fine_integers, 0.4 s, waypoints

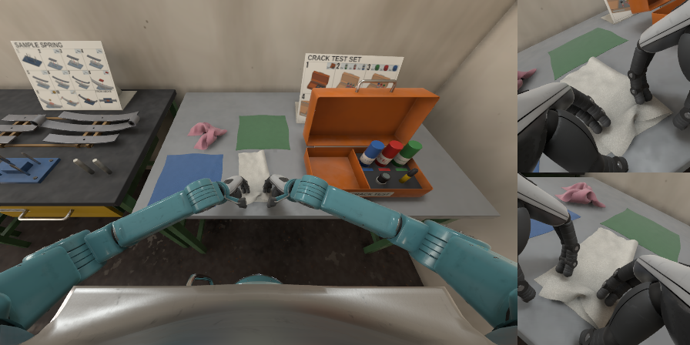R 416 -33 844, -10 34 -94, 99 14 -6, 45, tips 15 17 124, 21 76 125, 4 77 125. L 413 49 843, -7 -34 -94, -100 6 5, 45, tips 15 -17 124, 21 -76 125, 4 -77 125. Base. Head 0 54. Camera 126 0 1399, 58 0 -81, 0 -100 0
41564,-3348,84375,-18603,-21268,-2717,4476,1520,1695,12430,2113,7646,12518,419,7696,12530,41306,4906,84305,19473,-20578,2926,4487,1517,-1694,12421,2097,-7638,12528,384,-7724,12486,0,0,0,12,9479

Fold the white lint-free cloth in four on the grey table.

33629,-3601,83952,-18618,-21266,-2707,4505,1532,1670,12431,2110,7652,12515,425,7646,12523,33315,4705,83857,19477,-20578,2934,4465,1528,-1668,12422,2093,-7644,12525,388,-7708,12573,15,-1,0,17,9477
